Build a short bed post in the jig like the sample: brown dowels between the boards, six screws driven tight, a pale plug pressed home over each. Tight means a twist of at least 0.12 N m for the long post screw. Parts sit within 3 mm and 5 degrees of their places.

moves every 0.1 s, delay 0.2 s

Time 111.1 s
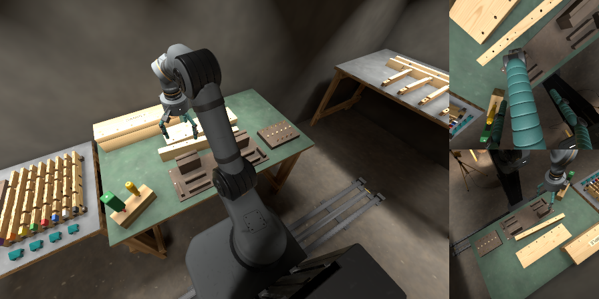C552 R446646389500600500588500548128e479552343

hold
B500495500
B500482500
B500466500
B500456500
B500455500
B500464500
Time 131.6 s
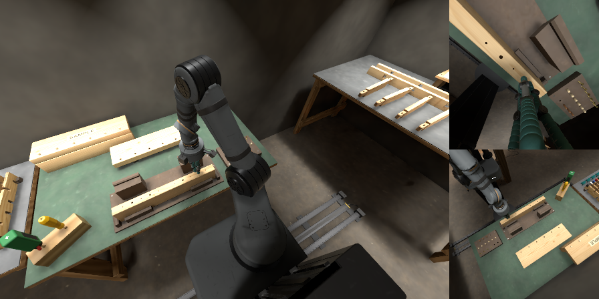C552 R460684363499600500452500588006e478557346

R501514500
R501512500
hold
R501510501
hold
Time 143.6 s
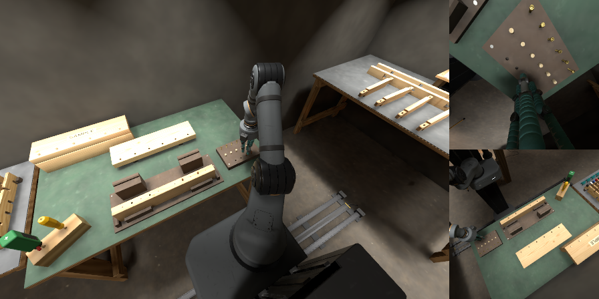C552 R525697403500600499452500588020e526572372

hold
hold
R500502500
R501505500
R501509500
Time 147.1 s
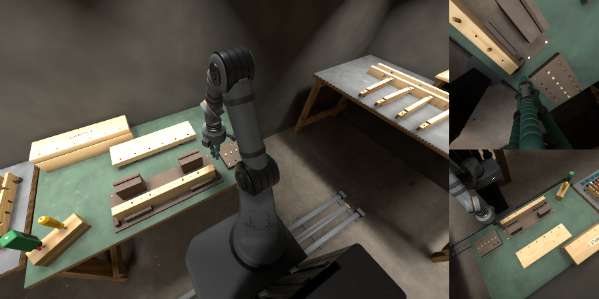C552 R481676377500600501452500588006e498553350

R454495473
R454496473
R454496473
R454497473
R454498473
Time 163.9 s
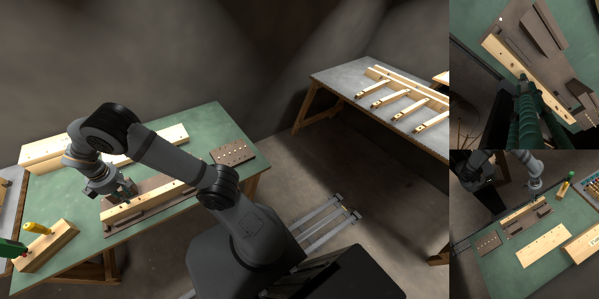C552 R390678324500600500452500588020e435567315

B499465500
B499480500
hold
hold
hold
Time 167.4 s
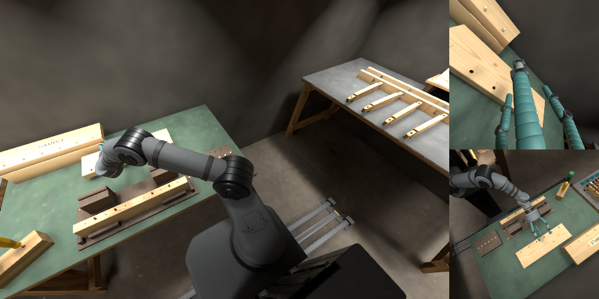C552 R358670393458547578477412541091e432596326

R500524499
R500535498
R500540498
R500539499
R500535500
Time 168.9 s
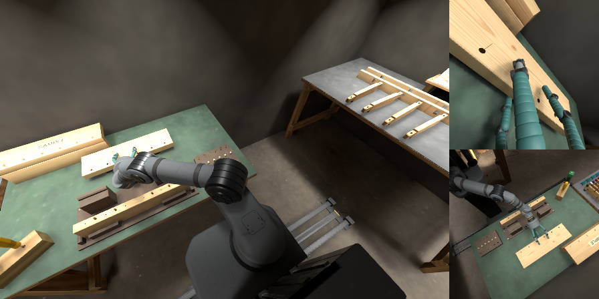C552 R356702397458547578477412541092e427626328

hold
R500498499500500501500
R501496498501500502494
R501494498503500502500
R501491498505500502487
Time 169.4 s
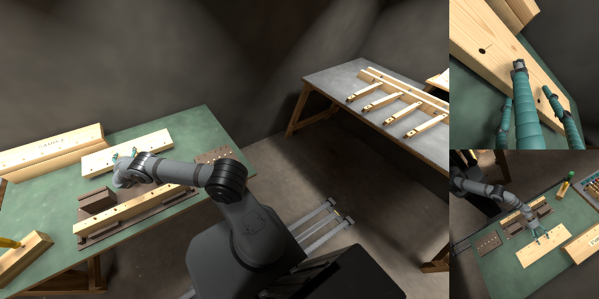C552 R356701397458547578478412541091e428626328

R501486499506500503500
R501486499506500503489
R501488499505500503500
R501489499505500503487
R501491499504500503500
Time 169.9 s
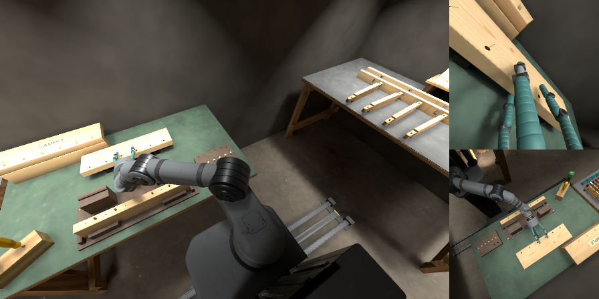C552 R356697396456538581481408533075e429627326

R501493500503500502500
R500495500
R500497500501501500500
hold
R500499499501500500460
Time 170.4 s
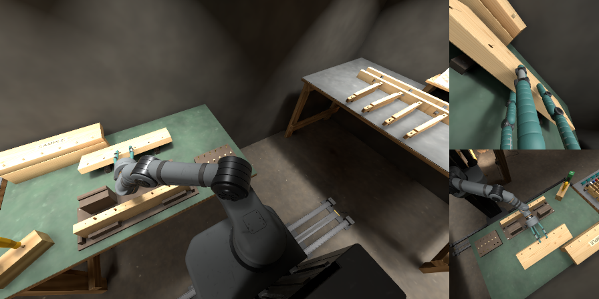C552 R357694396454532583485405528063e431628325

R500498499500499500460
R500498499500500501460
R500498499500500501460
R500499499501500500490
R500498499501500500490
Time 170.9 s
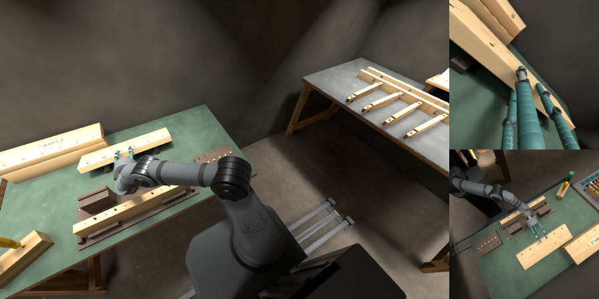C552 R357694396455531583485405528056e430628325

R500498499501500500490
hold
hold
hold
R501497499
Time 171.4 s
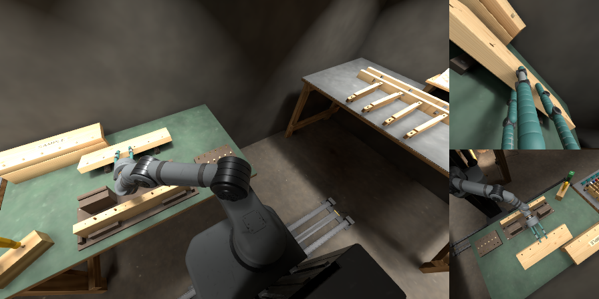C552 R357694396455531584486405528055e430629325

R502493497
R503489495
R502489496
R501491498
hold
hold
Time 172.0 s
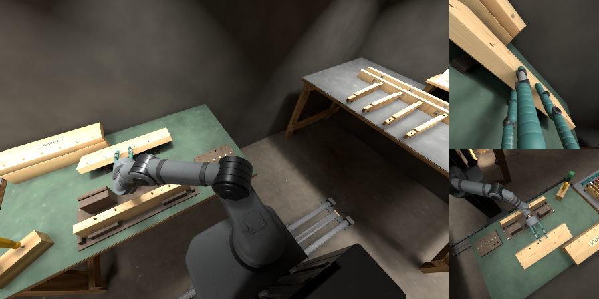C552 R357692394455534583484406530055e431625325

R501492500
R501487499
R501480498
R501473498
R502464498505500502500
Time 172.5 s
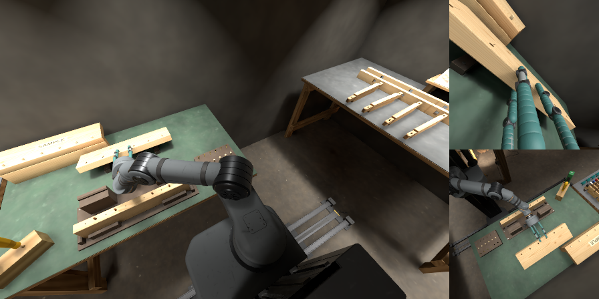C552 R358690394455534583484406530055e431623325

R502457496
R504452493505500503500
R505451489505500503500
R507453485506500503500
R509455480506501503500
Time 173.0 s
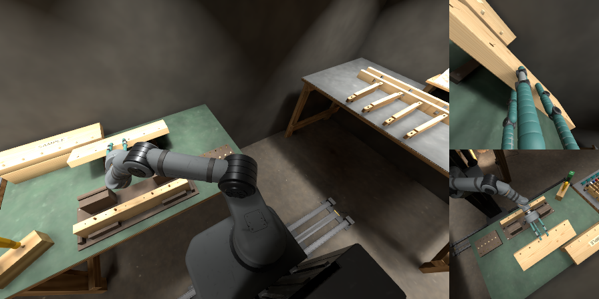C552 R358672392454532583485405528055e434608324

R512461474
R515466468505500502500
R517474463505500503500
R519481461505500503500
R519490459505500502500
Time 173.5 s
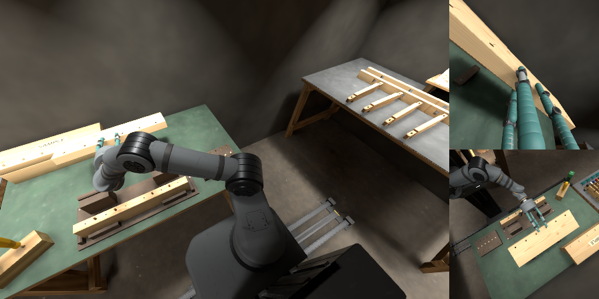C552 R364652380454528584487404524055e441590316

R519496458505500502500
R520502458505501502500
R520505458505500502500
R520509459505500502500
R520512460505500502500
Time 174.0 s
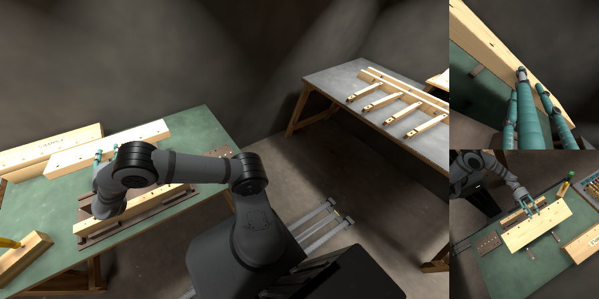C552 R374648358454523586490403521055e445585302

R519515461505500502500
R519518461505499501500
R519520462505499501500
R519521464505500502500
R517522468505500502500
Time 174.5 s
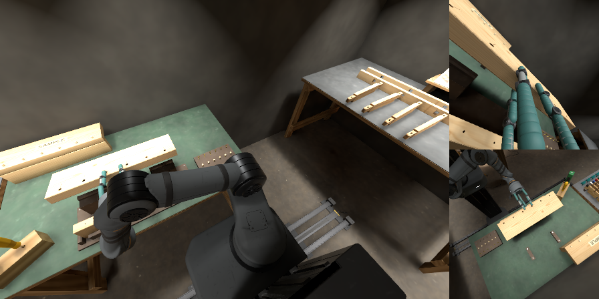C552 R384656337453519586492402518055e445591285

R514522472505499501500
R510519483
R506513493504500501500
R503506499
hold
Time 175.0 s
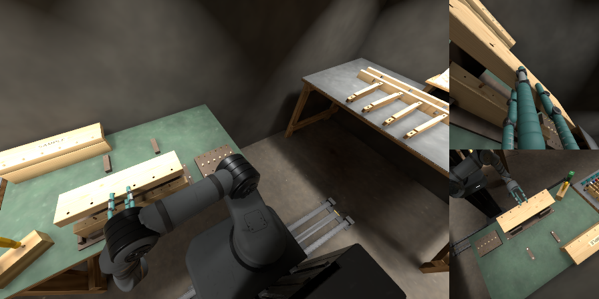C552 R392669322453516587493401514055e445603271

hold
hold
R501497500504500502500
R501497500505500502500
R501500499
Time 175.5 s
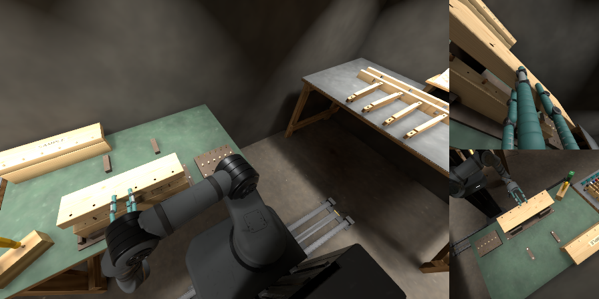C552 R392672321453516587493401514055e445605270

R502505499505500502500
R502508499506500502500
R502509499506500502500
R501509498
R502509499504499502500
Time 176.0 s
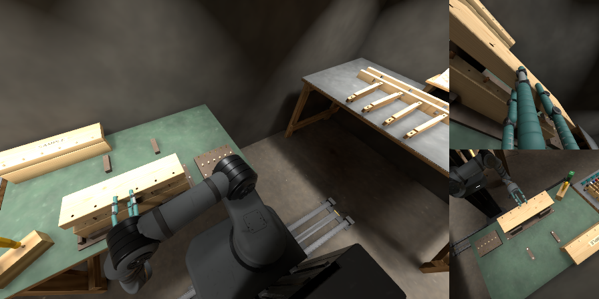C552 R392675321453511588495401510055e443611268

R503506499
R502501499504500501500
hold
hold
hold
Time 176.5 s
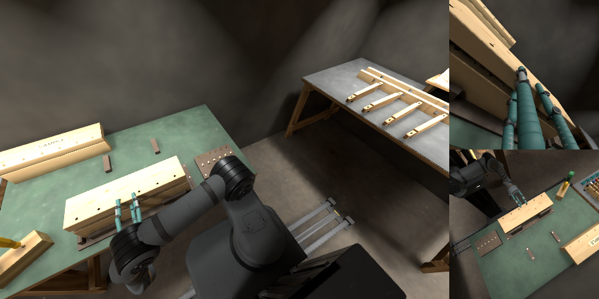C552 R392680320453509588496400508055e443617267

hold
hold
R502495500
R502495499504500502500
hold
hold
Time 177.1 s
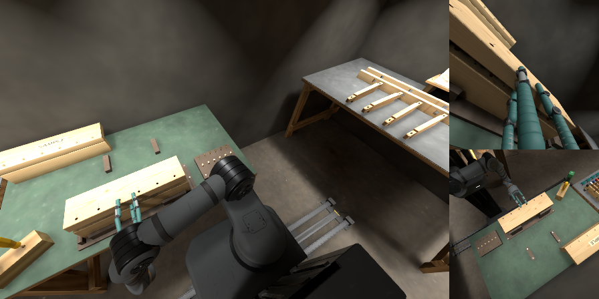C552 R392680320452509587495400508055e443617267

hold
R501498501502501501500
R500499501500501500500
R500500501
R501501501
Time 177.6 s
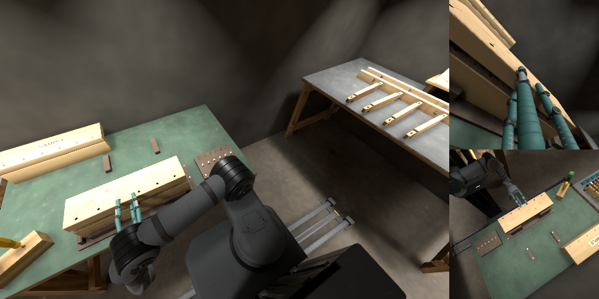C552 R392680320453509588496400509055e443617267

R502501500
R501501500
hold
hold
R501502501499500499510
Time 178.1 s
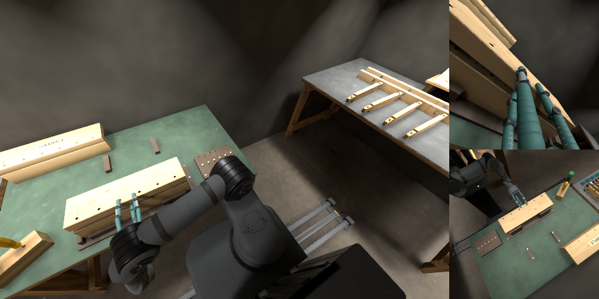C552 R392681321453510588496401510055e442618267

R501501501499500499508
hold
R501501500
R502500498
R503500495
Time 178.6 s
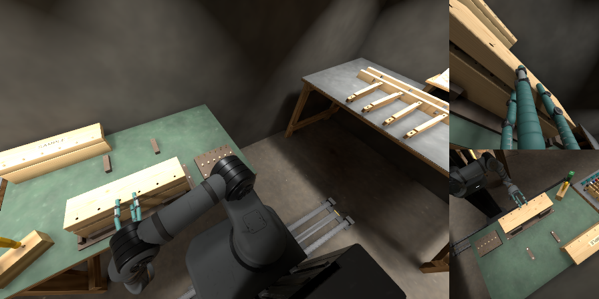C552 R392681321453512587495401511062e442617268

R505501492
R506501490
R506500489
R505500489
R505500489
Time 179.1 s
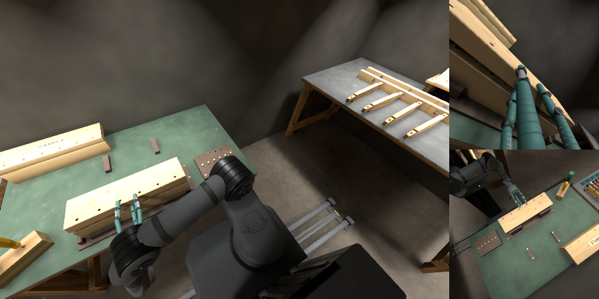C552 R393681319453511588496401510062e443617266

R504500490
R503500494
R502500496
hold
hold
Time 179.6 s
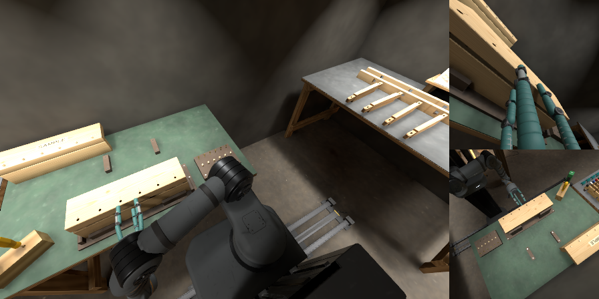C552 R396681314453511588495401510063e445617262

R500500500
hold
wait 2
R500501500
R499502500
hold
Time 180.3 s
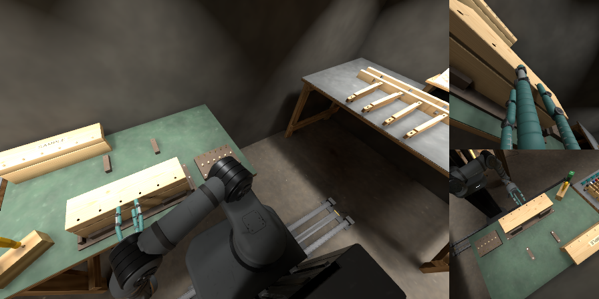C552 R396681313453511588495401511063e445617261

hold
hold
R500498501497500498460
R500497501493500496460
R500496502488500494460
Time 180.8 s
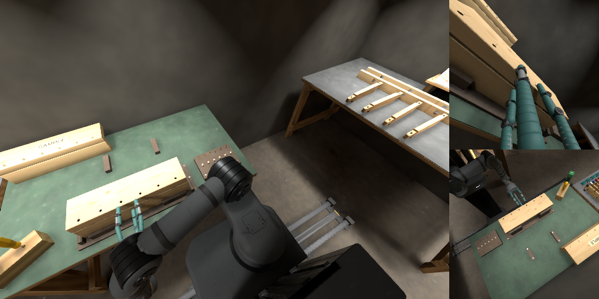C552 R396681313453512588495401511063e445617261

R500495503486500492460
R499495504485500491460
R499496504484500492461
R499496505484500492500
R499496506485500491500
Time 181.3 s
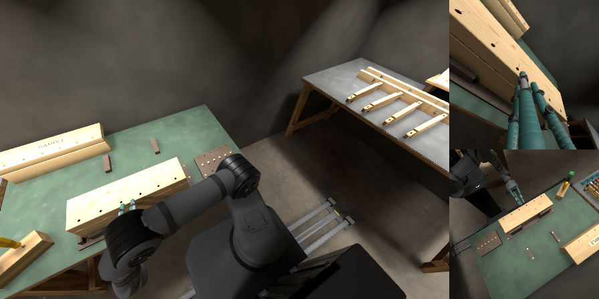C552 R395679315456539581482408534025e448600269

R499496506485501491500
R499497505485501492500
R498497505485500492500
R499497506484500491500
R499497506484500491500
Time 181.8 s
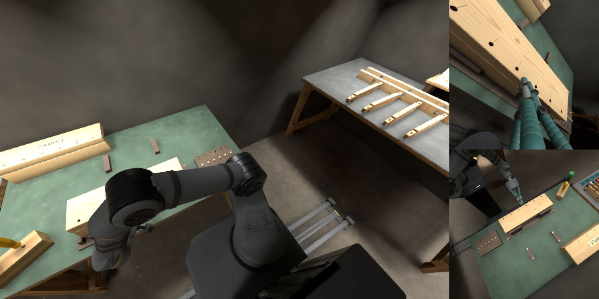C552 R395677317465566566469425558002e451581283

R499497506485500492500
R499498505485500492500
R499498505484500492500
R498498506484500491500
R499498506485500491500
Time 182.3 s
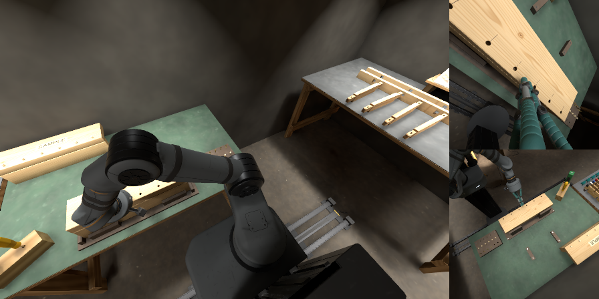C552 R394675320477587543459451577002e451570297

R499498505485500492500
R499499505485500492500
R499500506484500492500
R499502505485500492500
R499506503488499494500
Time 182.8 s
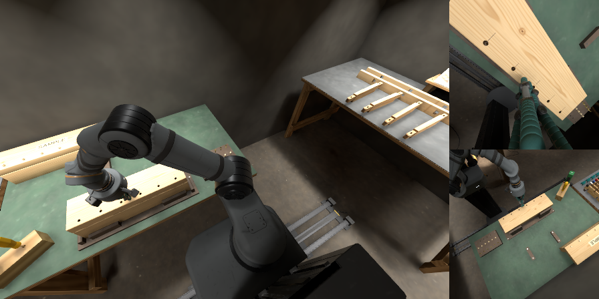C552 R393674324492598516454482587002e446565310

R499509501492499496500
R501510500
R501509500499500500500
R501508500
R501508501
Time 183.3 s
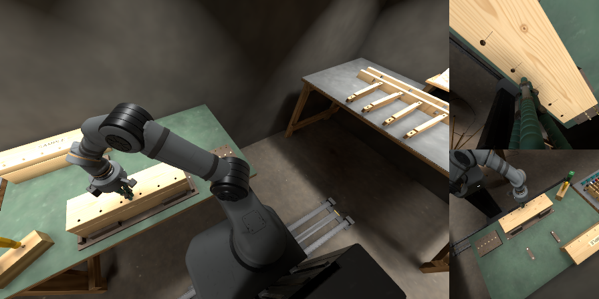C552 R393678325500600500452500588002e441570318

R500508501
R500510500
hold
hold
R500498501
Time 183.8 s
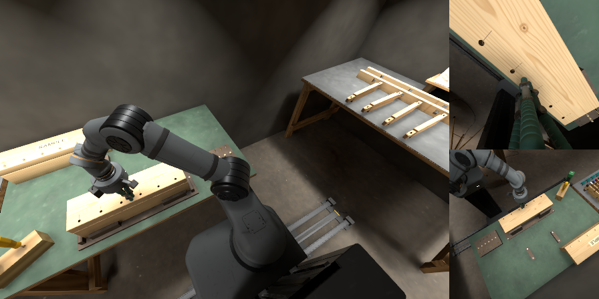C552 R392680325499600500452500588002e439572319

R502487502500500499514
R510480512
R521480523
R529485532
R532489536
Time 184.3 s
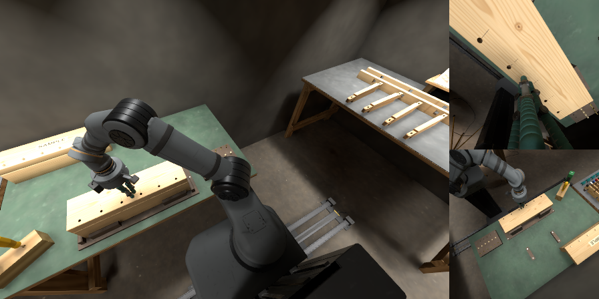C552 R396674329500600500452500588012e444568320

R533492537
R533494537
R533496538
R533498538
R533500538e525501521
